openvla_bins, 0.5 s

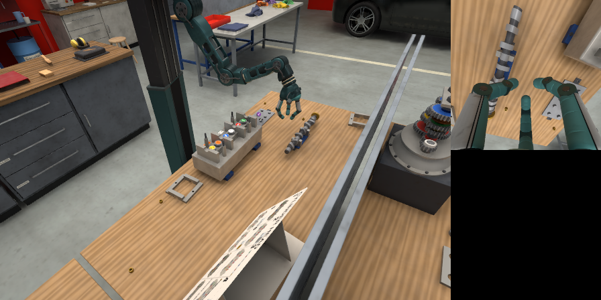R 299 -168 1178, 5 77 64, -71 -43 57, 31, tips 0 -24 153, 21 12 153, -20 12 153. Base. Camera 799, -6 -76 -65

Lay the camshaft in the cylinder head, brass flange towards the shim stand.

180 151 160 128 105 110 53 128 128 128 128 128 128 128 128 128 128 128 128
